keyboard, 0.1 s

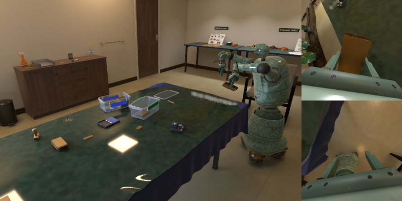R 782 617 2294, 0 100 0, 7 0 100, 80. L 708 601 1788, -43 72 -54, -7 57 82, 64. Base. Camera 800, -1 38 93, 100 1 0

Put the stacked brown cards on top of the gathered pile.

L> x7 B 2 -5 0.3
